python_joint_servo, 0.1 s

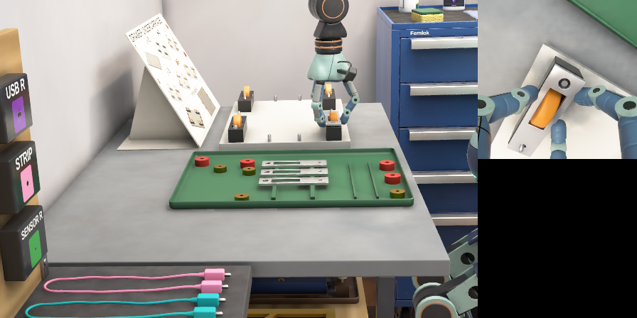R joints -16 12 123 -6 34 14, 357 107 818, 0 -1 -100, 99 12 0, 41, tips 0 -31 146, 23 14 145, -23 15 145. Torso joints 159. Base. Camera 208 1843 1238, 19 -94 -28, -98 -19 -4
arm.servo_j([-0.282, 0.218, 2.139, -0.112, 0.598, 0.250])
arm.gripper.move(0.041)
arm.move_thumb(0.000, -0.031, 0.146)
arm.move_index(0.023, 0.014, 0.145)
arm.move_middle(-0.023, 0.015, 0.145)
torso.move(0.159)
base.move(0.000, 0.000, 0.000)

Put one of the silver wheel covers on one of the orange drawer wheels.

arm.servo_j([-0.284, 0.226, 2.140, -0.125, 0.590, 0.263])
arm.gripper.move(0.026)
arm.move_thumb(0.000, -0.024, 0.144)
arm.move_index(0.021, 0.010, 0.144)
arm.move_middle(-0.021, 0.010, 0.144)
